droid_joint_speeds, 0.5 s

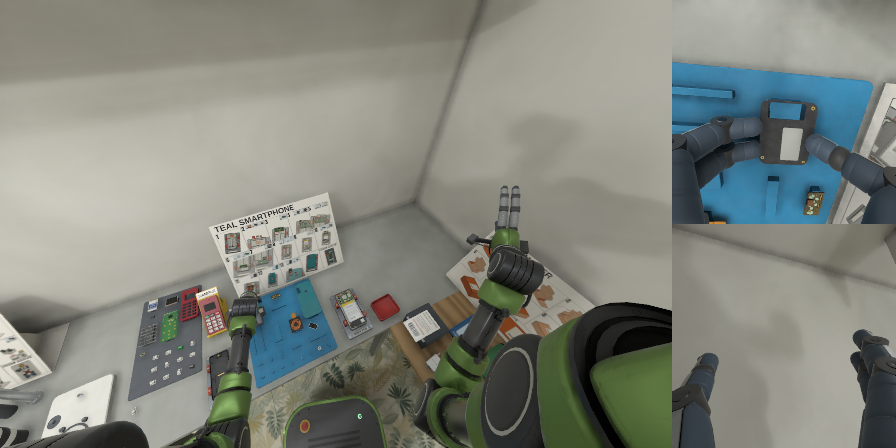R joints 41 0 138 1 -75 -19, 500 -539 1274, 87 -46 20, -3 34 94, 126, tips 0 -75 146, 12 74 147, -12 74 147. L joints 4 -2 83 -14 -41 -159, 515 267 760, 3 2 -100, 95 30 4, 37, tips 0 28 129, 12 -27 130, -12 -27 130. Torso joints 701. Base. Camera 111 -12 1707, 67 -9 -73, -13 -99 0

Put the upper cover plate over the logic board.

[0.00, 0.00, 0.00, 0.00, 0.00, 0.00, 0.00, 0.000, 0.000, 0.000, 0.000, 0.000, 0.000, 0.000, 0.000, 0.000, 0.00, -0.02, 0.09, 0.02, -0.07, -0.03, 0.75, 0.000, -0.004, 0.000, 0.000, 0.003, -0.001, 0.000, 0.005, -0.001, 0.000, 0.000, 0.000, 0.000]
